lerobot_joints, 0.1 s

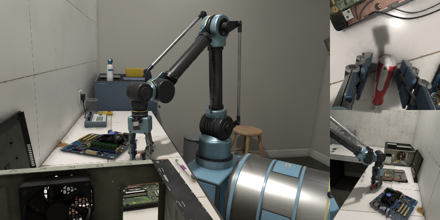R joints -76 8 129 2 91 150, 370 493 782, -5 -1 -100, 96 27 -5, 54. Camera -236 1256 1181, 54 -82 -21, -83 -55 4
{"j1.pos": -76.1, "j2.pos": 7.6, "j3.pos": 128.5, "j4.pos": 1.6, "j5.pos": 91.2, "j6.pos": 150.3, "grip.pos": 45}

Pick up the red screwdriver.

{"j1.pos": -76.1, "j2.pos": 7.5, "j3.pos": 128.5, "j4.pos": 1.6, "j5.pos": 91.1, "j6.pos": 150.3, "grip.pos": 45}
